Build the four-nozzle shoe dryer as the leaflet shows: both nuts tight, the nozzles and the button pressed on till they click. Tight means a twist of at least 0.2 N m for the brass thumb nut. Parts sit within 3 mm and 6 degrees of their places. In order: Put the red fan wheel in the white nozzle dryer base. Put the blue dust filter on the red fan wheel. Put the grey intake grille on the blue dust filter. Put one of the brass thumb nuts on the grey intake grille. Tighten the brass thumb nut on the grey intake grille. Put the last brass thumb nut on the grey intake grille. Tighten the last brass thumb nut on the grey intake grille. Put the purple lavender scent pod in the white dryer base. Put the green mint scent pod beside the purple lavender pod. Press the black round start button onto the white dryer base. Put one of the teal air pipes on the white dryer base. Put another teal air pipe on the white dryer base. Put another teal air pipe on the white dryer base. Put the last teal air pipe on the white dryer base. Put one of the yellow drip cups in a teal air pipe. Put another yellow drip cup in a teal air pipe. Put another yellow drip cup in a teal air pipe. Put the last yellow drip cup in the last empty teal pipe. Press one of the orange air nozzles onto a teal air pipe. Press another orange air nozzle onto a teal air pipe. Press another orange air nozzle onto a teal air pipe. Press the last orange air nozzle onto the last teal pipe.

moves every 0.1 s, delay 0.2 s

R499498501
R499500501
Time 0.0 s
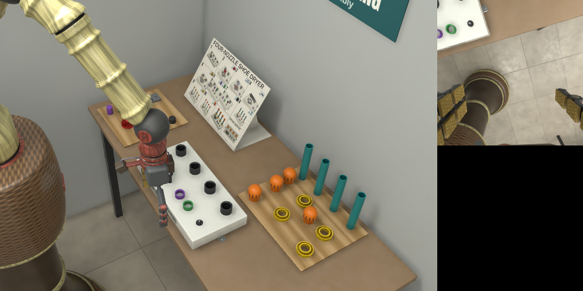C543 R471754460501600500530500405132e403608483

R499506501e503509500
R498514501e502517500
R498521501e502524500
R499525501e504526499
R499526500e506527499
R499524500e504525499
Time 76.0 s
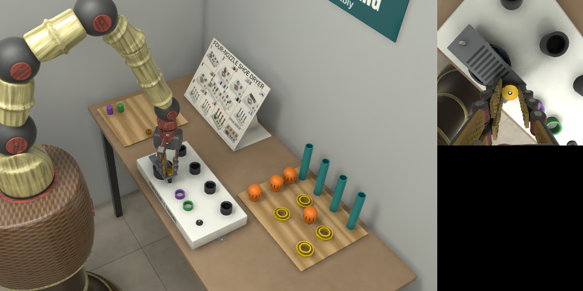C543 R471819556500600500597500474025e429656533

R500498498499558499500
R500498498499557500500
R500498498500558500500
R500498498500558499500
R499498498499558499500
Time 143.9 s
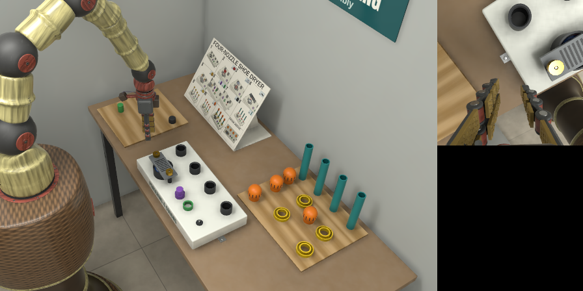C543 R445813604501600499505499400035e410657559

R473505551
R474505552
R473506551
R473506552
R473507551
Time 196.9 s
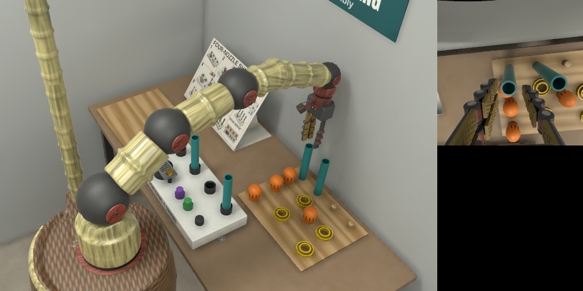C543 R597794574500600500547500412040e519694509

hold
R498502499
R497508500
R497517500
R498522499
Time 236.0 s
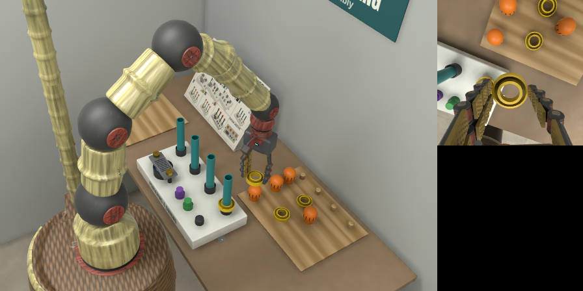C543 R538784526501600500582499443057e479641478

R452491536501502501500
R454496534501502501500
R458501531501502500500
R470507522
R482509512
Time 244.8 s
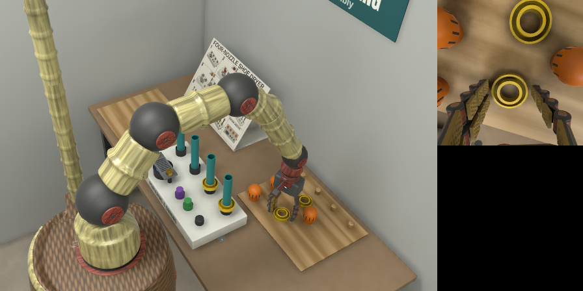C543 R573839528500600501580500440066e518686493

R499498499
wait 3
R499492499
R498484500500501500500
R492471504
R483462508499502500500
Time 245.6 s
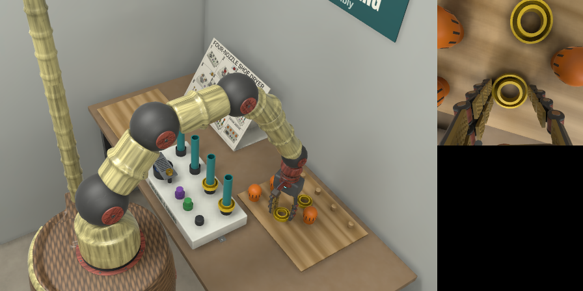C543 R572839528500600500580500440057e518686493

R474456513499502500500
R468456517500502500500
R465458520500502501500
R463461521500503501500
R462462521500503501500
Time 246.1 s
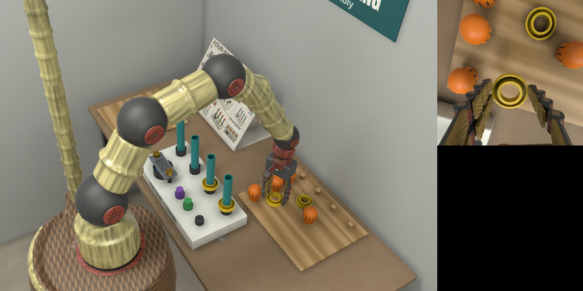C543 R561819534501600500578499437057e505668493

R461463521500503501500
R460464522500503501500
R459465523
R459466524500502501500
R458467524500503501500
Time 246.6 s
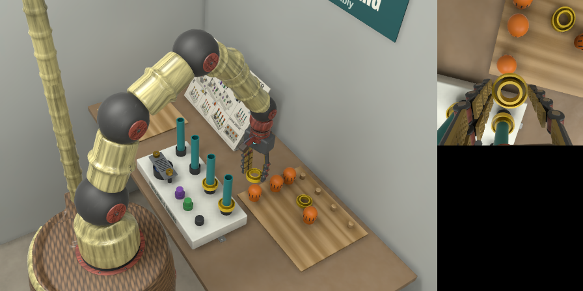C543 R544803544501600500575499434057e491656494

R458469524500503501500
R457470524500503501500
R456472525500503501500
R455474526500503501500
R454478527
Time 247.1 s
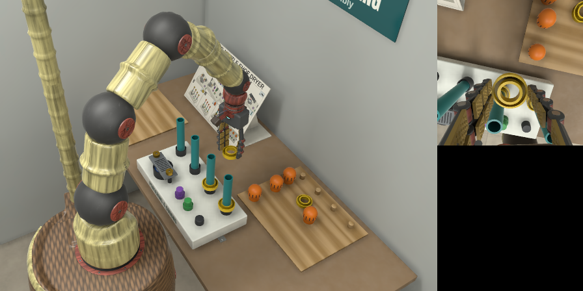C543 R520786556501600500571499430057e473645493

R454482527501502501500
R458494523500502501500
R465505519500502501500
R478513511
R490514505501501500500
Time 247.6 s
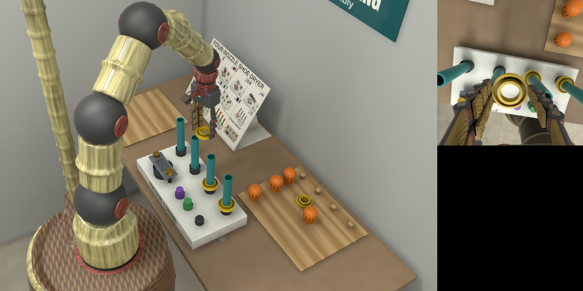C543 R499778568501600500569499428057e464642495

R497508500
R499502498
hold
hold
hold
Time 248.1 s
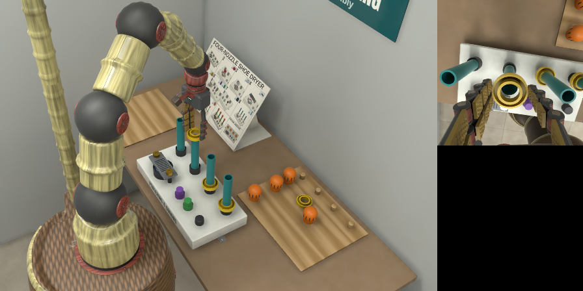C543 R493784571500600500568500427057e462644498

hold
hold
R499500499
R499503500
R499504500
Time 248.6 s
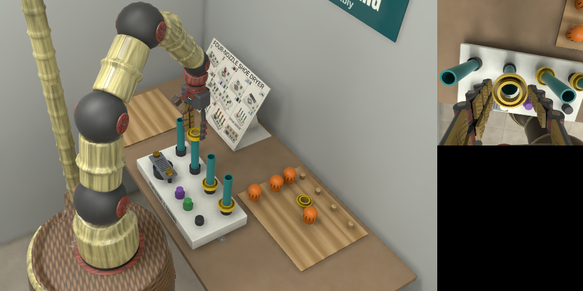C543 R493784571500600500568500427057e462644498

R499504500
R499503499
R499503498
R499503498
R499503498
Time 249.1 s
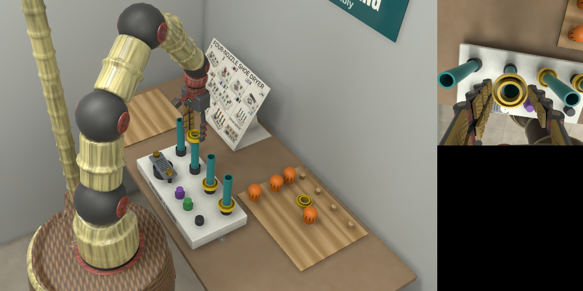C543 R493787572500600500568500427057e463646500

R500503498
R500503499
R499502499
R499500499
hold
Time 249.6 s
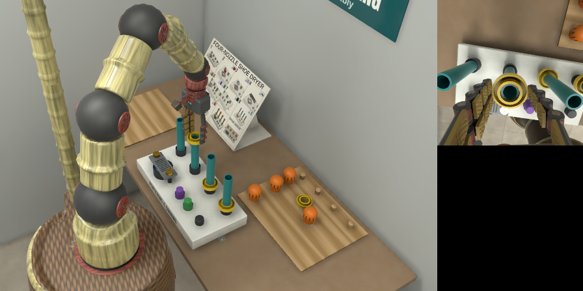C543 R493789571500600500568500427057e463647501

hold
R499502498
R499507498
R499516498
R500524499
R499532499
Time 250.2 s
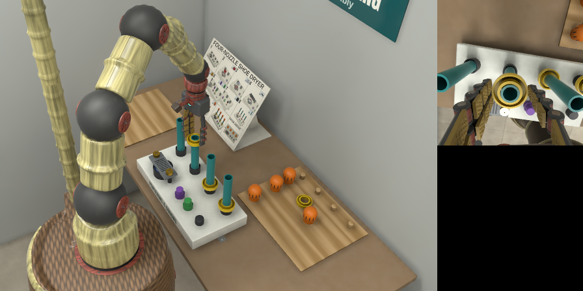C543 R493791571500600500568500427057e464648502

R500535499
R499537498
R499536498
R499532498
R499528499
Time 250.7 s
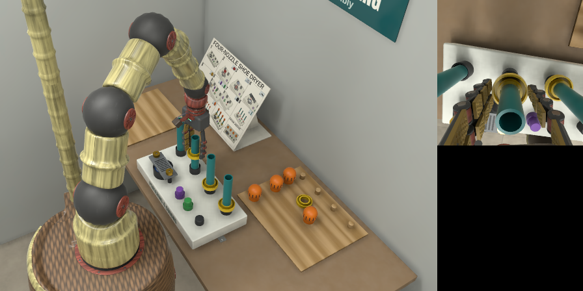C543 R493811571500600500568500427057e468659511

R499519499
R499511499
R500503499
hold
hold
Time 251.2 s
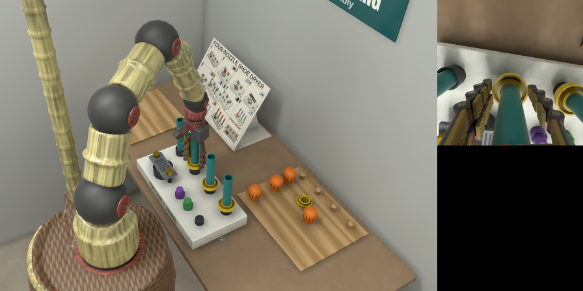C543 R493821571500600500568500427057e470665516

hold
R499499499
R499499499500500500510
R499498499500500500509
hold
hold
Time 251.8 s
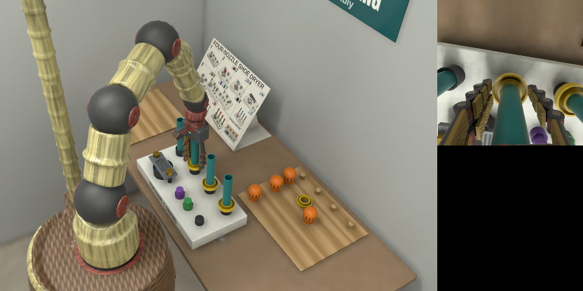C543 R493821571500600500568500427057e470665516

hold
hold
hold
R500494498
R500486498
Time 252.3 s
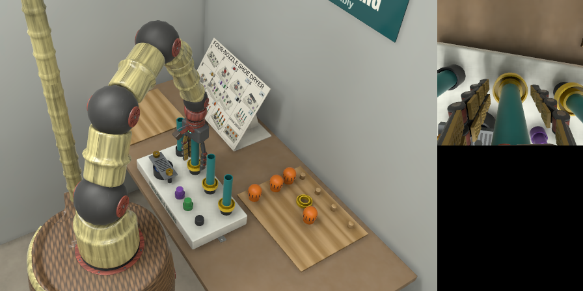C543 R493821571500600500568500427066e470665516

R500472499
R499458499
R499447499
R499441500
R499441499
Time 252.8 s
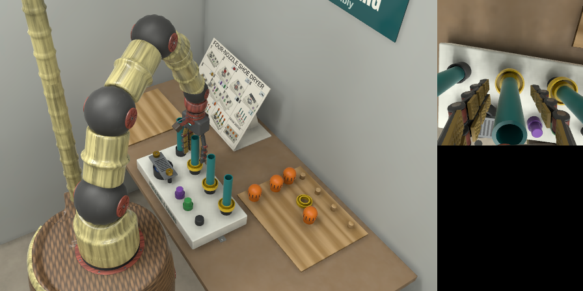C543 R493806571500600500568500427067e467656509

R500444500500500501503
R506456497
R515468495
R530485489499500500500
R544497486
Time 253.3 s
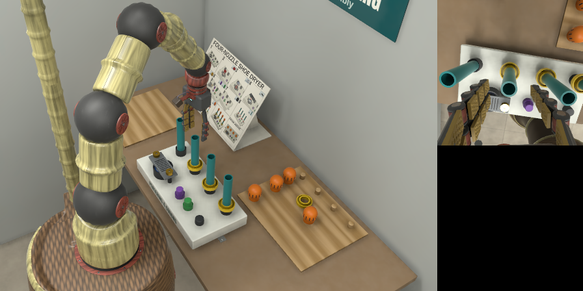C543 R496782570500600501568501427069e463644497

R552508482
R554512481
R553515481
R552517481
R552519482
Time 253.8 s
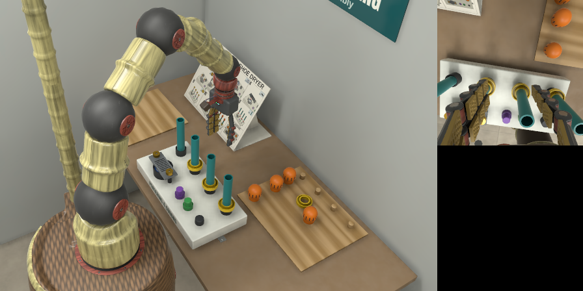C543 R519785564499600500568501427069e473647497

R552520483
R552521483
R552521483
R552522482
R551523483
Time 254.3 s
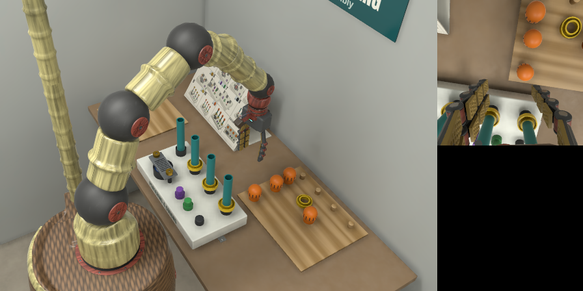C543 R545795557499600500568501427069e489656498

R550524483
R550525483
R550525483
R550526483
R547526484
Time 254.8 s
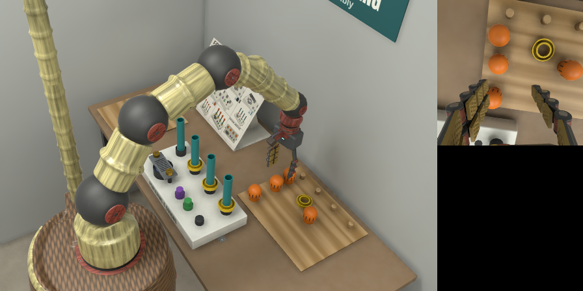C543 R574809549499600500568500427069e510674498

R543525486
R532521489
R521515493
R509508496
hold
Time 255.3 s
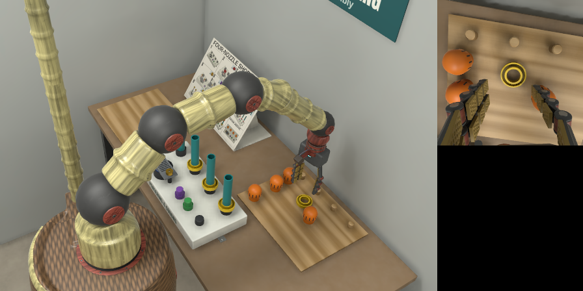C543 R594821544499600500568500427069e522689497

hold
hold
hold
R500503500
R499509500
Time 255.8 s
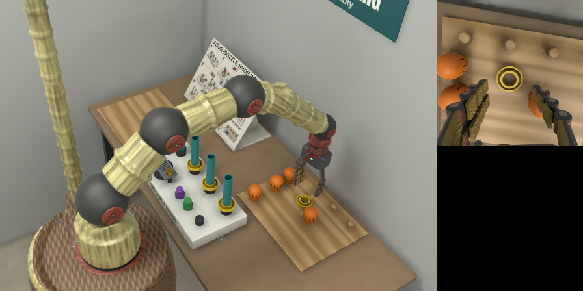C543 R595822543500600500568500427069e523690497

R499518499
R499524499
R499528498
R499527499
R498520499
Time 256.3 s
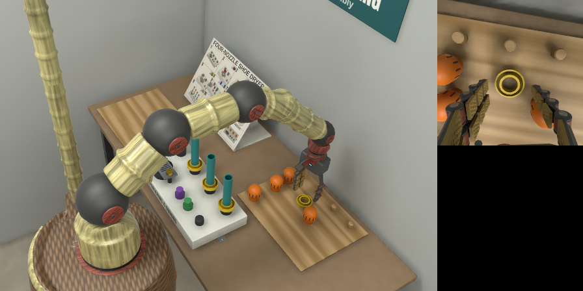C543 R595832544500600500568500427069e525698498

R499512499501500500485
R499504499
R499501498
R499499499
hold
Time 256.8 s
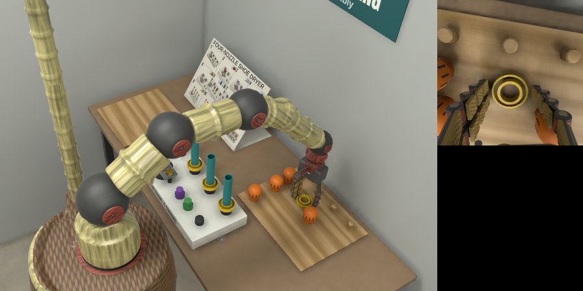C543 R595839544500600500568500427070e526703499

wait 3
R499498499500500500496
hold
hold
R499491499
R498482499
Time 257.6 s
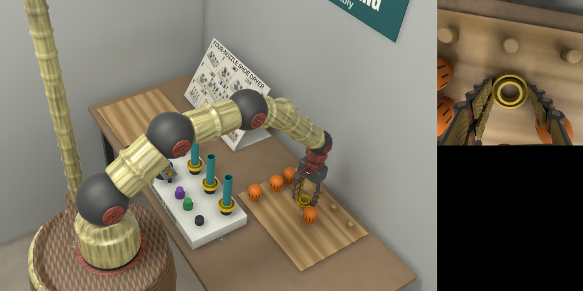C543 R595839544500600500568500427057e526703499

R492468503500501500500
R482460506
R472455512500502500500
R463457516500502500500
R458461520
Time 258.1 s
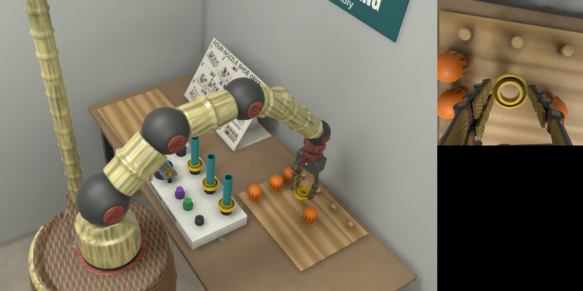C543 R589825546500600500567500426057e520689499

R455465521499502501500
R454468521
R453470522500503501500
R452472522
R451473523500502501500
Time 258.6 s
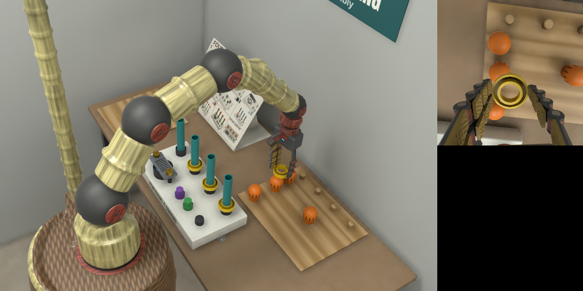C543 R569809555501600500565499424057e508674501

R450474523500502501500
R449476523500503501500
R449477523
R450478524500502501500
R449479524500502501500
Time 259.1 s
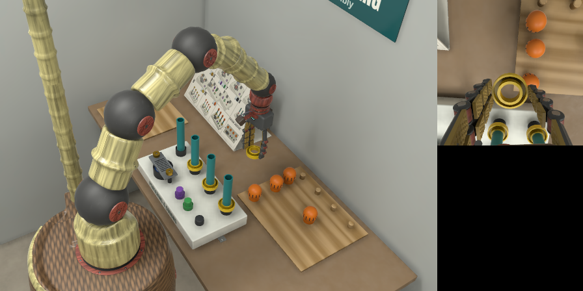C543 R544797566501600500561500421057e492662503

R449480524500503501500
R448481524
R448482524500502500500
R448484523500502500500
R448485524500502501500
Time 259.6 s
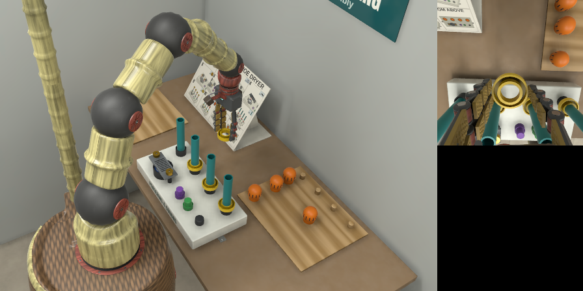C543 R518788578500600500558500419057e477654506

R448487524501502501500
R448488524501502501500
R450492523
R455496521500502501500
R468503514
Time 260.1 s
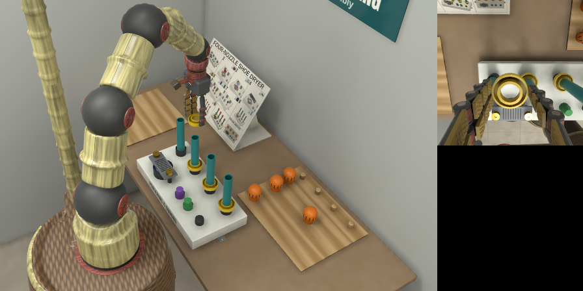C543 R488782591500600500555500417057e461650509

R482506508
R493505501
hold
hold
hold
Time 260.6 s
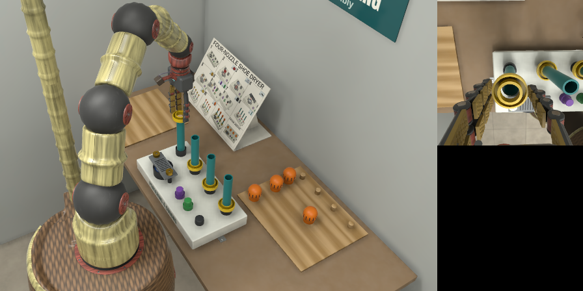C543 R479784595500600500554500416057e457652512

hold
R499500500
R499502499
R499504499
R499504498
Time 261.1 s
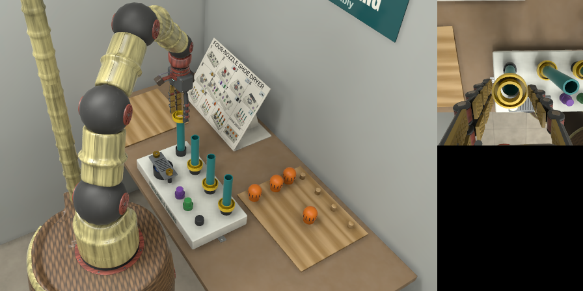C543 R479784595500600500554500416057e457652512

R499503499
R499502499
R499502499
R500503498
R500503498
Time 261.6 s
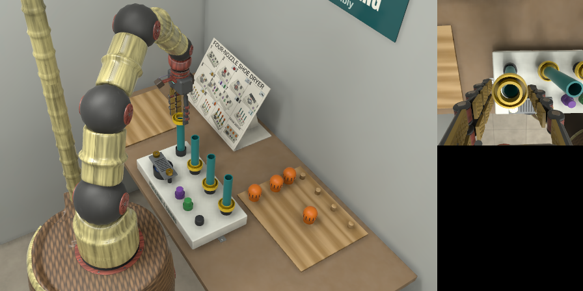C543 R479787595500600500554500416057e458654514

R499503498
R499502499
R499501499
hold
hold
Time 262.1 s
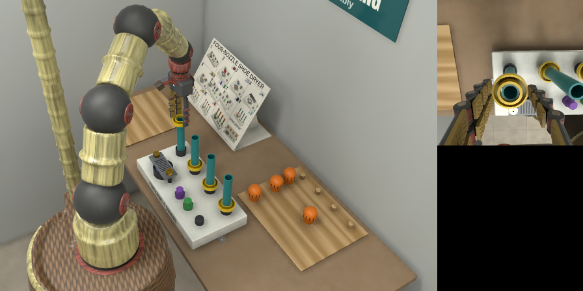C543 R479789595500600500554500416057e458655514

hold
R499502498
R499507498
R499516498
R499523499
R499531498
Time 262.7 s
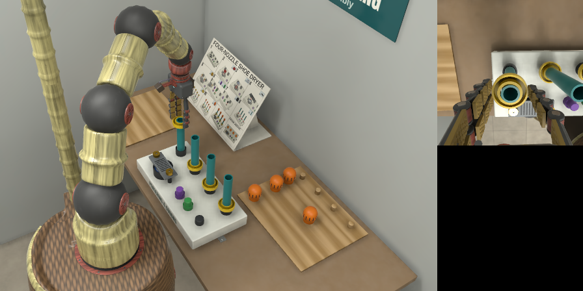C543 R479792595500600500554500416057e458656516

R500535499
R500537499
R499536499
R499533498
R499527498
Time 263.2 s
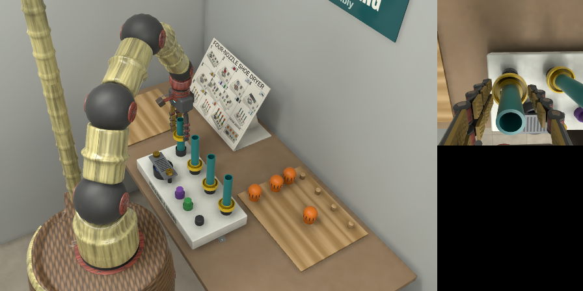C543 R479811595499600499554500416057e460667523

R500518499
R499511498
R499505498
hold
hold
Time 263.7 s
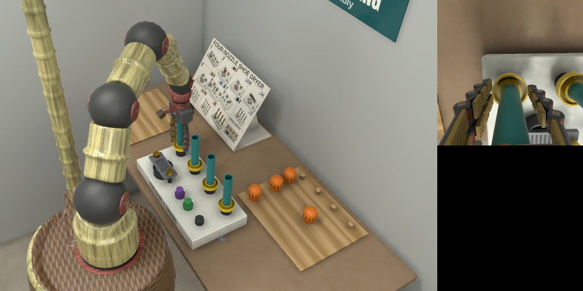C543 R479821595500600500554500416057e461673527

hold
hold
R500498499500500499510
R499498499500500499509
R499498499
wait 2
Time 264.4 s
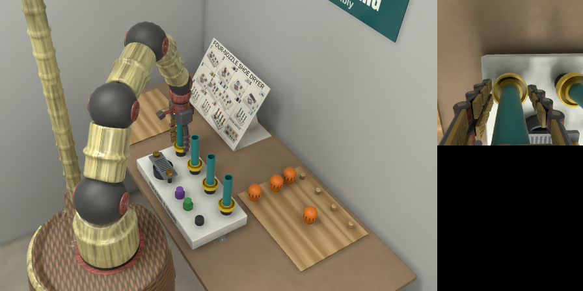C543 R479821595500600500554500416057e461673527

hold
R499497499
R499491499
R499481499
R500466499
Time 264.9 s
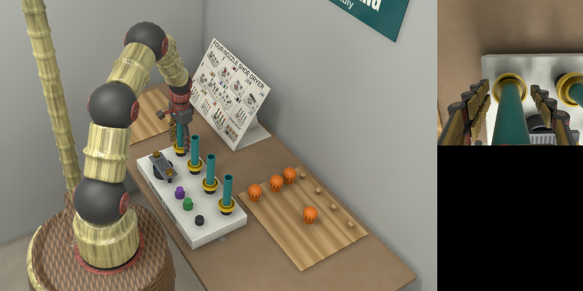C543 R479820595500600500554500416066e461672527

R500453498
R500442499
R499439499
R499443500
R500452499500500501495
